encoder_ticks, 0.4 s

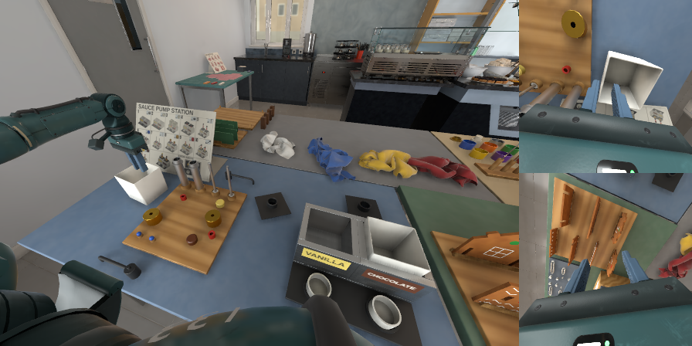R joints 133 60 -112 60 -80 114 -125, 454 -515 383, 0 0 -100, 84 55 0, 59. L joints 104 74 -107 69 95 -88 -13, 448 569 157, -1 -1 -100, 13 99 -1, 23. Torso joints 360. Base. Camera 111 26 519, 74 24 -63, 30 -95 0
3558,2726,773,2728,1140,3345,625,59,3229,2887,830,2831,3131,1042,1899,23,360,0,0,2048

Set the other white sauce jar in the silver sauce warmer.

3558,2725,773,2728,1140,3345,625,59,3216,2887,828,2836,3130,1063,1899,23,360,0,0,2048
